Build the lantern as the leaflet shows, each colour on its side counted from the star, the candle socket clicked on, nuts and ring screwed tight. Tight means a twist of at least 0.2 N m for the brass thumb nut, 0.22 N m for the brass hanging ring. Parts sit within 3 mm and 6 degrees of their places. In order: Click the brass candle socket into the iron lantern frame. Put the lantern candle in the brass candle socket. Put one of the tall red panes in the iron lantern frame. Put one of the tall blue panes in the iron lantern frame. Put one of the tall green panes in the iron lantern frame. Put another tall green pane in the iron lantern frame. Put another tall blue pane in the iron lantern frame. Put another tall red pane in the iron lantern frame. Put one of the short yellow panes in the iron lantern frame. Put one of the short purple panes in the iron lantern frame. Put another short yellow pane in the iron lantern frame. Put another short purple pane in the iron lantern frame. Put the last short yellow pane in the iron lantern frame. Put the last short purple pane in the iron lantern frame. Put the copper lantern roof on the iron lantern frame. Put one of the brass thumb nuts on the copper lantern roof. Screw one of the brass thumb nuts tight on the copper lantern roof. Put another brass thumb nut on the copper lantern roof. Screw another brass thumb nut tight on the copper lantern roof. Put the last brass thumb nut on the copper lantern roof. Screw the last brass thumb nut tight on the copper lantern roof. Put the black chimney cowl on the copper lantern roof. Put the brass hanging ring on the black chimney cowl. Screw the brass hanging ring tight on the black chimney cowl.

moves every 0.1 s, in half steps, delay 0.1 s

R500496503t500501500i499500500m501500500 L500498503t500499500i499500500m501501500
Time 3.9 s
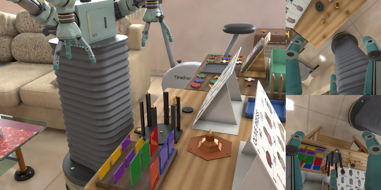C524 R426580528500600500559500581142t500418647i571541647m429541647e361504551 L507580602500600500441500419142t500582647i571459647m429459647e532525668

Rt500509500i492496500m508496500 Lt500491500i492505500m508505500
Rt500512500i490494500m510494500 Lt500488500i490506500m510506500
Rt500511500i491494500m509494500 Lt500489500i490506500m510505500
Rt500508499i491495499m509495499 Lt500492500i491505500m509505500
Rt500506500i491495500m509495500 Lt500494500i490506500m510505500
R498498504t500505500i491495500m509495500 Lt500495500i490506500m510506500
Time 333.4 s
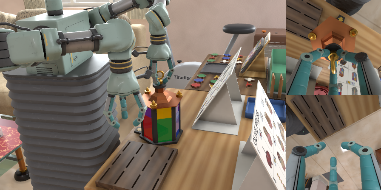C524 R481599437500600500515500401044t500470647i526515647m474515647e415538412 L509602521499600500445500584019t500517646i515491645m484491645e510524589

hold
Lt500495498i494506497m508503497
Lt500499500i499500500m501500500
Lt500502500i501499500m499499500
Lt500503500i502499500m498498500
Lt500504500i503498500m497498500
L497498502i503498500m497498500
Lt500503500i504498500
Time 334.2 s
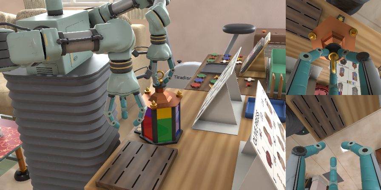C524 R481599437500600500515500401044t500470647i526515647m474515647e415538412 L509602521500600500445500584028t500522646i519489646m481489646e510524589

Lt500503500
Li502499500
Lt500501500i501500500
L500496503500476500500t500499500i499500500
L500494503500430500500
L500492503500386500500i499500500
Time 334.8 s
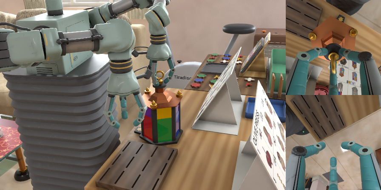C524 R481599437500600500515500401044t500470647i526515647m474515647e415538412 L509602521500600500441500581031t500524646i521488646m480488646e510524589

L497494502499358498500t500501500i501500500m499500500
L497496502500346497500t500502501i502499501m498499501
L497498502502342499500
L498498504500342500500t500502501m498499501
L500498503500342500500t500501500
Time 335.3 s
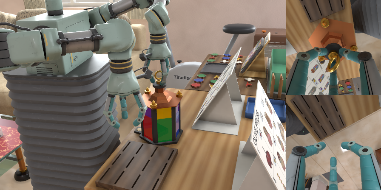C524 R481599437500600500515500401044t500470647i526515647m474515647e415538412 L509601521500600500401500486034t500525647i522487646m478487646e510524589

L500496503499342498500i501500500
L498496504499342498500
L497496502499342498500
L497498502500342500500
L497498502500342500500
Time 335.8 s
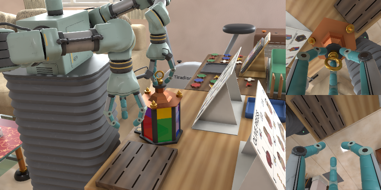C524 R481599437500600500515500401044t500470647i526515647m474515647e415538412 L509601521500600500465500406036t500526647i523487646m478487647e511526589

L500498503500342500500
L500498503499342498500
L500498503499342498500
L498498504500342500500
L497498502500342500500
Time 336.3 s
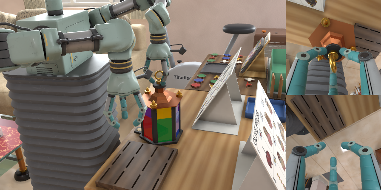C524 R481599437500600500515500401044t500470647i526515647m474515647e415538412 L509601521500600500566500425036t500526647i523487646m478487647e511528590

L497498502500342500500
L497498502500342500500
L498498504500342500500
L500498503500342500500
L500500503500342500500t500495500i496502500m504503500
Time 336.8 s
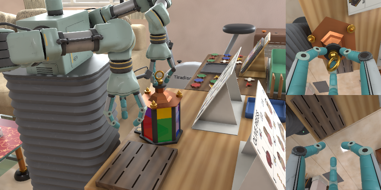C524 R481599437500600500515500401044t500470647i526515647m474515647e415538412 L509601521500600500599500512036t500526647i523487646m478487647e512530590

L498502501500342500500
L497502502500368500500t500495500i496502500m505503500
L497500502500414500500t500496500i496502500m504502500
L498500504500484500500t500497499i496502498m504502498
L498500504500556500500t500489495i486508493m513508493
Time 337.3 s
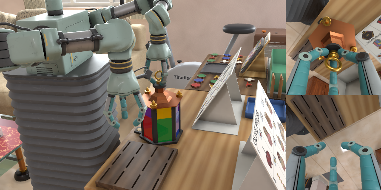C524 R481599437500600500515500401044t500470647i526515647m474515647e415538412 L509602521500600500554500584024t500520647i518490647m483490647e513533591

L498500504500612500500t500487494i484509491m516510491
L498498501500642500500t500488494i485509492m516509491
L498498501500654500500t500487494i485511491m518509490
L498498501500656500500i486511492
L498498501500658500500m518508490
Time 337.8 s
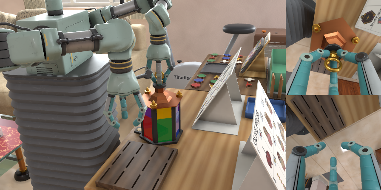C524 R481599437500600500515500401044t500470647i526515647m474515647e415538412 L509602521500600500599500513019t500518645i515491645m484492645e512530590

L498498501500658500500
L498498501500658500500
L498498504498658501500t500488494m516508491
L498498504498660501500
L498498504500660500500t500489495i487510492m516508492
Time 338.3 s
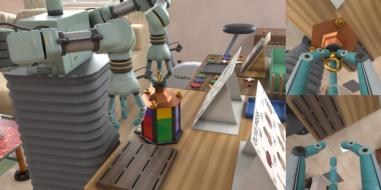C524 R481599437500600500515500401044t500470647i526515647m474515647e415538412 L509602521500600500567500426019t500517645i515491645m485491645e511528590

L498498504500658500500
L497498502500658500500
L500498503500658500500
L500498503500658500500t500490495m515507492
L500498503500658500500
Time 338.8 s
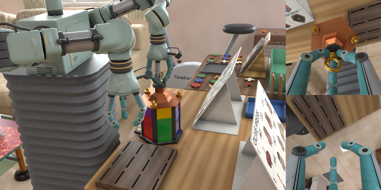C524 R481599437500600500515500401044t500470647i526515647m474515647e415538412 L509602521500600500466500406019t500518645i515491645m485491646e511526589

L498498501500658500500i488509493
L498498501500658500500
L498498501500660500500
L498498501500660500500
L497498502500660500500t500489495i487510492m516507492
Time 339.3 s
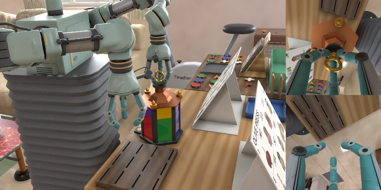C524 R481599437500600500515500401044t500470647i526515647m474515647e415538412 L509602521500600500401500486019t500518645i515491645m485492646e510525589

L497498502500658500500
L497498502500658500500
L497498502500632500500
L498498504500586500500
L498498504500542500500
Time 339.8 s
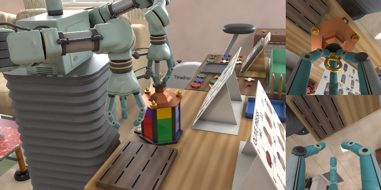C524 R481599437500600500515500401044t500470647i526515647m474515647e415538412 L509602521500600500436500577019t500518645i515491645m485492646e510524589

L498498501500516500500
hold
hold
hold
Lt500492497i490507495m512504495
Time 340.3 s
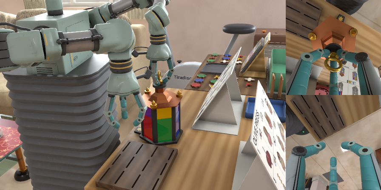C524 R481599437500600500515500401044t500470647i526515647m474515647e415538412 L509602521500600500446500584022t500519646i516490646m483491646e510524589

Lt500497499i497503498m504501498
Lt500501500i501500500m499500500
L498498504t500502500i502499500m498499500
Lt500503500i503498500m497498500
L498498504t500504500i504498500m497498500
Lt500504500m497498500
Lt500504500i502499500
hold
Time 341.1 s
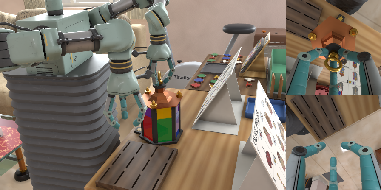C524 R481599437500600500515500401044t500470647i526515647m474515647e415538412 L509602521500600500446500584030t500524646i520488646m480489646e510524589

Lt500501500
L498498501500492500500t500499500
L498494501500452500500
L498492501500406500500
L498492504500370500500m499499500
L498494504500354500500t500501501i501499501
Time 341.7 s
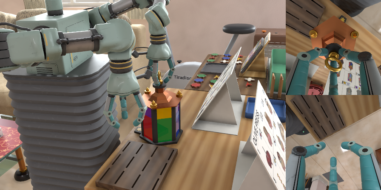C524 R481599437500600500515500401044t500470647i526515647m474515647e415538412 L509601520500600500424500565031t500524646i520488646m480489646e510524589

L498496504500348500500t500502501i502499501m498499501
L498498504499346498500
L498498504499346498500
L498498504499346498500t500501500m499499500
L498498501500344500500
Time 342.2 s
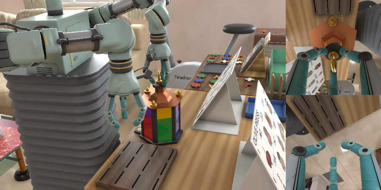C524 R481599437500600500515500401044t500470647i526515647m474515647e415538412 L509601521500600500409500458035t500526647i522487646m478488647e510525589

L498498501500344500500i501500500
L498498501500344500500
L497498502499346498500
L498496504499346498500
L498496504500346500500
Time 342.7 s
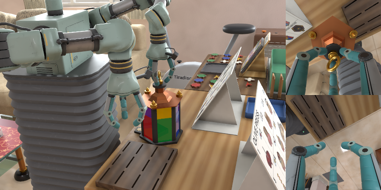C524 R481599437500600500515500401044t500470647i526515647m474515647e415538412 L509601521500600500481500402036t500526646i523487646m477487646e511526589

L498498504500344500500
L500498503500344500500e502504496
L498498501500344500500
L498496501500346500500
L497498502500346500500
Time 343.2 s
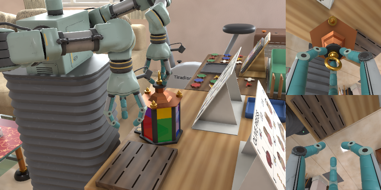C524 R481599437500600500515500401044t500470647i526515647m474515647e415537412 L509601521500600500577500436036t500526646i523487646m477487646e511527590

L498498504500344500500
L498498504500344500500
L498500504502344499500t500496500i497502500m503502500
L498502504502346499500t500495500i496502500m504502500
L497502502500354500500t500495500i496502500
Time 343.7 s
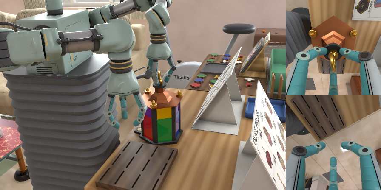C524 R481599437500600500515500401044t500470647i526515647m474515647e415537412 L509601521500600500593500536033t500524647i522488646m478488646e512529590

L498502501499392498500t500495500i496502500m504502500
L498500501499444498500t500499500i499501500m502501500
L498500504500522500500t500494497i492505496m508505496
L497500502500586500500t500487494i483509491m516509491
L498498501500628500500t500485493i482510490m517510490
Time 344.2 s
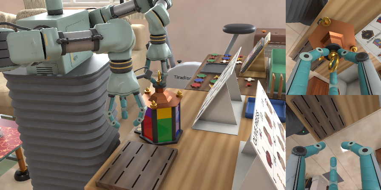C524 R481599437500600500515500401044t500470647i526515647m474515647e415537412 L509602521500600500568500574022t500519646i516491646m483491645e512530590

L498498501500646500500t500484492i481512488m520510488
L498496501500652500500i482513488m521509488
L498496501500654500500i483513489
L498496501500656500500m520508489
L498496501500656500500
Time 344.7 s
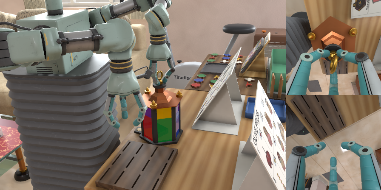C524 R481599437500600500515500401044t500470647i526515647m474515647e415537412 L509602521500600500597500474019t500517645i514490645m484492645e511528589

L497496502500656500500
L497496502500656500500
L497496502500656500500
L497496502501656502500t500486493i483514489
L497496502501656502500
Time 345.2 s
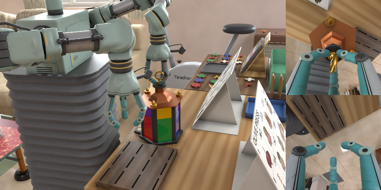C524 R481599437500600500515500401044t500470647i526515647m474515647e415537412 L509602521500600500534500406019t500517645i515490645m484492645e511526589

L497496502501654502500
L498496504498654501500
L498496504498654501500
L498496504500656500500
L498496504500656500500
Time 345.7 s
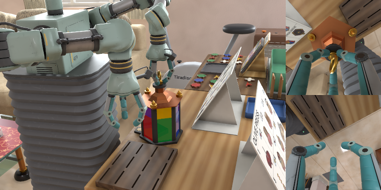C524 R481599437500600500515500401044t500470647i526515647m474515647e415537412 L509602521500600500427500431019t500517645i515491645m484491645e510525589

L497496502500656500500
L498496504500656500500i484514489m519508490
L500496503500656500500
L500496503500656500500
L498496501500656500500
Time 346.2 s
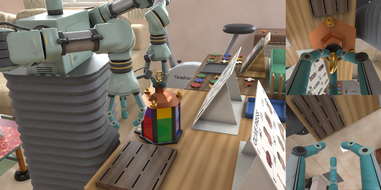C524 R481599437500600500515500401044t500470647i526515647m474515647e415537412 L509602521500600500402500520019t500517645i515491645m484491645e510524589

L498496501500648500500
L500496503500608500500
L500496503500562500500t500487494i485514490m519506490
hold
hold
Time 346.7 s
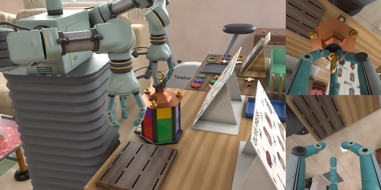C524 R481599437500600500515500401044t500470647i526515647m474515647e415537412 L509602521500600500444500583019t500518645i514490645m484493645e510524589

Li487515490m520504490
hold
Lt500493497i493508496m510502496
Lt500501500i499500500m500501500
Lt500502500i501499500m499499500
L498498504t500502500i502499500m498498500
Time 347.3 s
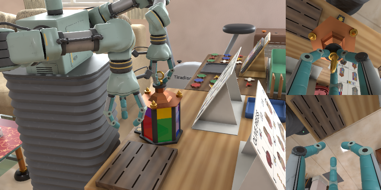C524 R481599437500600500515500401044t500470647i526515647m474515647e415537412 L509602521500600500445500584022t500520646i515489646m482493646e510523589

Lt500503500i503499500m497498500
hold
L497498502i502499500m499499500
hold
L497496502500474500500
L497494502500428500500
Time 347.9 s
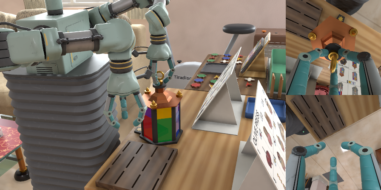C524 R481599437500600500515500401044t500470647i526515647m474515647e415537412 L509602521500600500445500584028t500523646i518488646m480490645e510523589

L497494502500384500500i501500500
L500494503499358498500t500501500i502500500m499499500
L500496503499348498500t500502501i503500501m498498501
L498498504500344500500
L497498502500342500500m498498501
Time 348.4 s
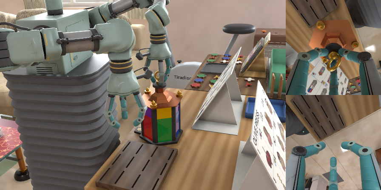C524 R481599437500600500515500401044t500470647i526515647m474515647e415537412 L509601521500600500402500519031t500524646i520488646m479489646e510524589

L497498502500340500500t500501500
L498496501500340500500
L500498503500340500500
L500498503499342498500
L498498504499342498500
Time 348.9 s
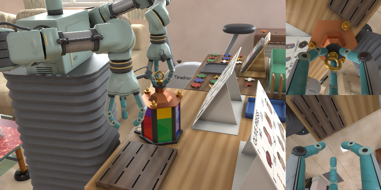C524 R481599437500600500515500401044t500470647i526515647m474515647e415537412 L509601521500600500438500422034t500525647i521488647m478488646e510525589

L498498504500342500500
L497496502500342500500
L497498502500342500500
L497498502500342500500
L498498504500340500500
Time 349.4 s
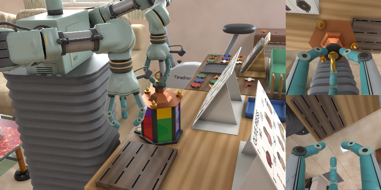C524 R481599437500600500515500401044t500470647i526515647m474515647e415537412 L509601521500600500540500408034t500525647i521488647m478488646e511527590

L500498503500340500500
L500496503500340500500e501504494
L498498501502342499500
L493496508502368499500
L483492517500414500500
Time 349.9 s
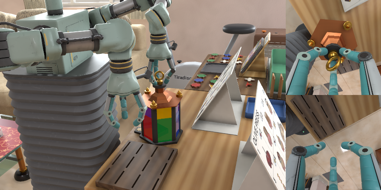C524 R481599437500600500515500401044t500470647i526515647m474515647e415537412 L509601521500600500600500492034t500525647i521488647m478488646e511527590

L481482521t500498499i497501499m503501499
L486468518t500493498i492505497m509504497
L494464509500500500500t500496500i496502500m504502500
L500468503500508500500t500497501i498502501m502501501
L503478500500516500500t500498502i499501502m501501502
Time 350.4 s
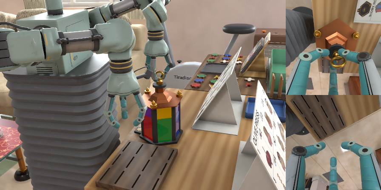C524 R481599437500600500515500401044t500470647i526515647m474515647e415537412 L507597523500600500598500519023t500521646i516491645m483490645e511525592

L503488500500526500500t500498499i497502499m503502499
L502494503500532500500t500489495i486508493m514508493
L501496504500536500500t500496498i495502498m504502498
L501498504500536500500t500492497i491505495m510506495
L502496506500536500500m510505495
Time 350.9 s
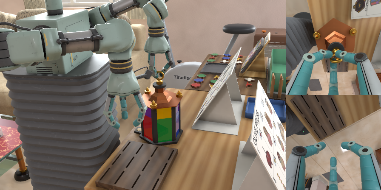C524 R481599437500600500515500401044t500470647i526515647m474515647e415537412 L508596523500600500600500500010t500513644i508495643m486493645e510524592

L502496506500534500500t500498500i498501499m507503497
L502496506500532500500
L501496504499532498500t500501501i503499502m505501498
L501498504499532498500t500502501i504498503m503500499
L501498504500532500500t500503502i505497503m502499500
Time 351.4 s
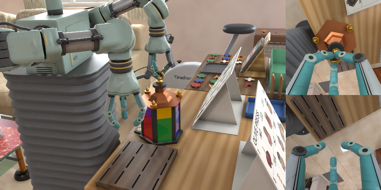C524 R481599437500600500515500401044t500470647i526515647m474515647e415537412 L508596523500600500597500475007t500512644i507496643m486494645e510523593

L501498504500530500500m502499500
L501498504500530500500t500503502i503498502m502498500
L502498503500530500500t500503501i503498501
L502498503500530500500t500503501m502498500
L501498502500528500500i502499501
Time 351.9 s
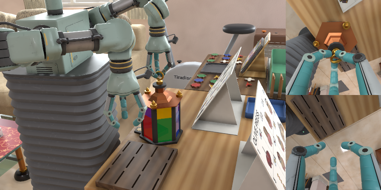C524 R481599437500600500515500401044t500470647i526515647m474515647e415537412 L509595523500600500590500456014t500514645i512493645m483493647e510523593

L500500503500528500500t500503501
L500500503500528500500
L500500503500524500500
L500498503500516500500t500503501
hold
